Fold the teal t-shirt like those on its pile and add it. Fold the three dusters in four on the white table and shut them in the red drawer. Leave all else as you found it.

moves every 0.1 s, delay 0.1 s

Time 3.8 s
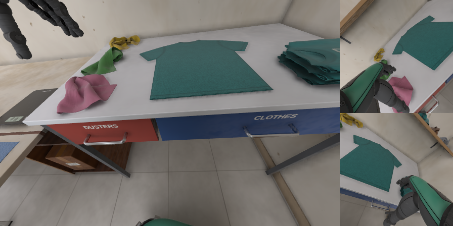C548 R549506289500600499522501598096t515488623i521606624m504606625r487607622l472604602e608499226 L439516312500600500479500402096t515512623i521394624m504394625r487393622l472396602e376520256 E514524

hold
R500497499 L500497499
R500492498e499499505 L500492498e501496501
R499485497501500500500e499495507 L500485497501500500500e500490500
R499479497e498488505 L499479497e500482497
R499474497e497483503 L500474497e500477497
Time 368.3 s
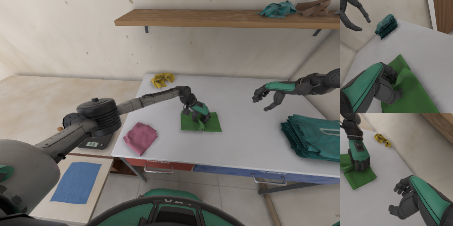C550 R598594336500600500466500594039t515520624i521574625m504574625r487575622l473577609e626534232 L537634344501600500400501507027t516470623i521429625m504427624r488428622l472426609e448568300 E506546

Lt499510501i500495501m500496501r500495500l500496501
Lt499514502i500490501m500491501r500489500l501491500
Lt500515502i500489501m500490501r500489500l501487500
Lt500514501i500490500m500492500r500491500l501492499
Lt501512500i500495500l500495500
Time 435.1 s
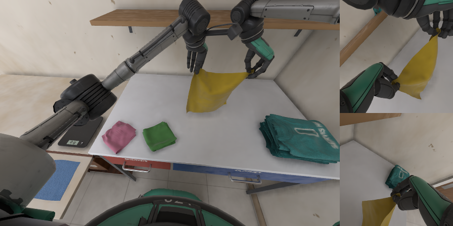C550 R579567355500600500596500473000t517549621i525554625m504554626r488548621l473550610e587513283 L526568360499600500459500409000t515453621i519444625m504446624r488449622l473447610e446555305 E506546

R503506502 L501507502
R501508497501500500500 L499508497501500499500
R499510493 L499509493
R499511489501500500500e509499495 L498511490502500499500
R499511487501500500500e511499493 L499511487
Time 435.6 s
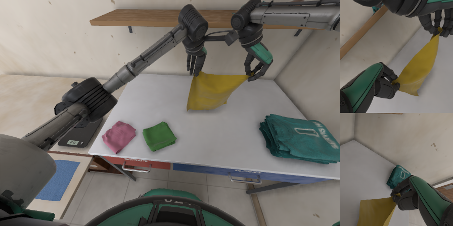C550 R581572355500600501596500473000t517549621i525554625m504554626r488548621l473550610e588515283 L526571361500600501459501409000t515453621i519444625m504446624r488449622l473447610e445557304 E506546

R499511485e512498491 L499512485502500500500
R498511485501500500500 L498510484
R498511484501500499500 L498512484501500499500
R498511484501499499500 L498511484501500499500e489508496
R498513483 L498514483502500499500
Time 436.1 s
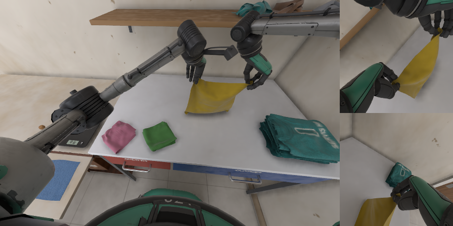C550 R580577348501600503596500474000t517549621i525554625m504554626r488548621l473550610e594515279 L525577354501600504459504409000t515453621i519444625m504446624r488449622l473447610e441562303 E506546

R498514482 L498513482
R499516481501500500500 L498516481501500499500
R499516482 L498515482501500499500
R498516482 L498517481
R498516481500500500500 L497516481502500500500
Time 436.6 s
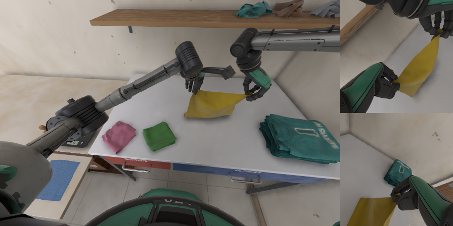C550 R579585339501600504597500475000t517549621i525554625m504554626r488548621l473550610e600517275 L524585345503600507459507409000t515453621i519444625m504446624r488449622l473447610e436568300 E506546

R498517481501499500500 L497517481502500500500
R498517481 L497517481502500499500
R498518481 L499518481
R498518481501500500500 L498518481501500499500
R498519481e507504494 L498519482501500500500
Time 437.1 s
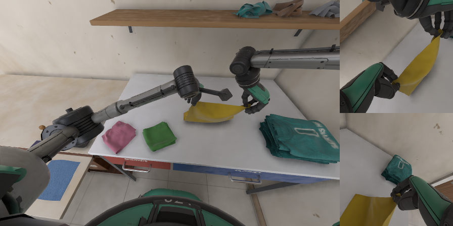C550 R578593330501600506597500476000t517549621i525554625m504554626r488548621l473550610e604520272 L523593336504599510459510409000t515453621i519444625m504446624r488449622l473447610e431574296 E506546

R498518481e506504495 L498519481502500500500
R498518482501499500500e505505496 L498518482502500499500
R498518482e505506496 L498518482
R498519482 L498518482501500499500
R498518483501500499500 L498518482
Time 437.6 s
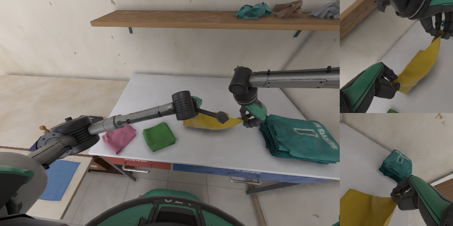C550 R577603321501600508597500477000t517549621i525554625m504554626r488548621l473550610e608523269 L522603327505599512460513410000t515453621i519444625m504446624r488449622l473447610e428580291 E506546

R499516484 L498517484502500499500e494507494
R498516484 L498516484
R498516484501500500500 L498516485502500500500
R498514485501499500500 L498514485
R499514486 L498514486502500499500
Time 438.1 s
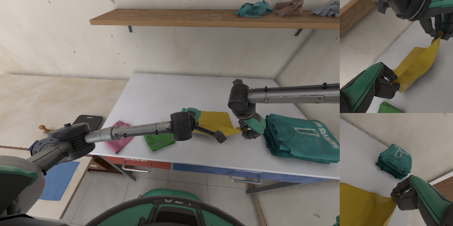C550 R576611313502600509597500477000t517549621i525553625m504554626r488548621l473550610e609526268 L522611318506599515460516410000t515453621i519444625m504446624r488449622l473447610e425583287 E506546

R499513487501499500500e506512495 L498513486
R499513487e506513495 L498513487501499499500
R499511488e506517494 L499512488501500499500
R499511489501500499500e507521493 L499511489502500499500
R499510490e507525491 L499509490
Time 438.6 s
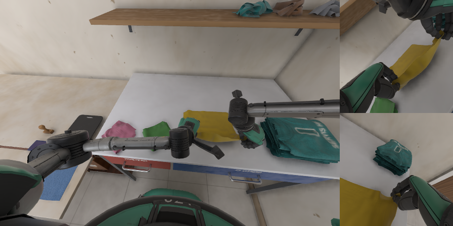C550 R576617306502599511598500478000t517549621i525553625m504554626r488548621l473550610e612532266 L521617311508598517460519410000t515453621i519444625m504446624r488449622l473447610e423587283 E506546

R499510490501500500500e507523490 L499509490502500500500
R499507492501499500500e506519490 L499507492502500499500
R500506493502499500500e504514492 L499507493
R500505494e503512493 L499506494501500499500
R500504495e501511495 L500505495502500499500
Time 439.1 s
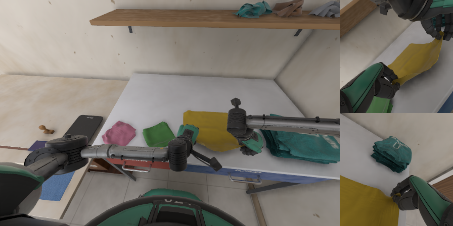C550 R575622302502599512598500479000t517549621i525553625m504554626r488548621l473550610e615542261 L520622307509597520460522411000t515453621i519444625m504446624r488449622l473447610e421589281 E506546

R499504496501500499500e502509496 L500504496
hold
hold
hold
R501501497499498502500 L500501497
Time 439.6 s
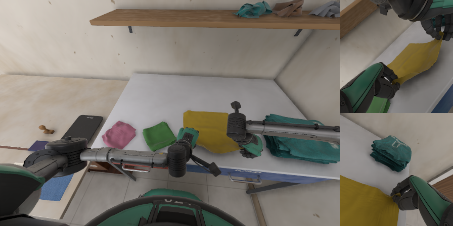C550 R575624300503599514598500479000t517549621i525553625m504554626r488548621l473550610e615546260 L520624306510597522460524411000t515453621i519444625m504446624r488449622l473447610e421590279 E506546

R502502494499497504500 L501502494501500500500
R503503492498496505500 L502503491
R502503491498496504500 L502502491
R502503491498496504500 L501503491501500499500
R502503492498496504500 L501503492
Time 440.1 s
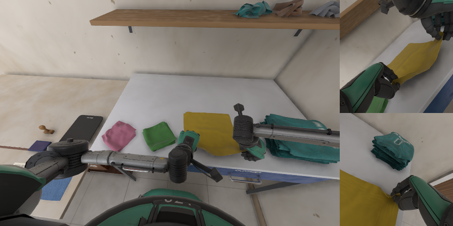C550 R576625297496599511599505485000t517549621i525553625m504554626r488548621l473550610e618545255 L521625303510597523460525412000t515453621i519444625m504446624r488449622l473447610e421591278 E506546

R503503492498496505500 L501504492
R503504492498496505500 L502503492
R503504492498497505500 L503504491
R503504492498497504500 L503505491
R504504492498496504500 L503505491
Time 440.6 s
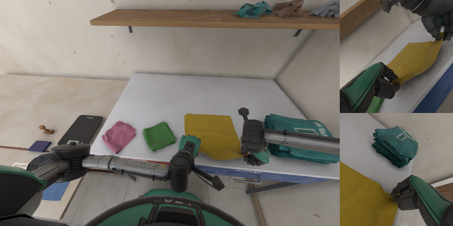C550 R577627293488599507599513491000t517549621i525553625m504555626r488548621l473550610e621544248 L522627298511597524461526412000t515453621i519444625m504446624r488449622l473447610e422593276 E506546

R503505492498496504500 L502504492
R502503494 L502502495
L500501498
Le501498503
hold
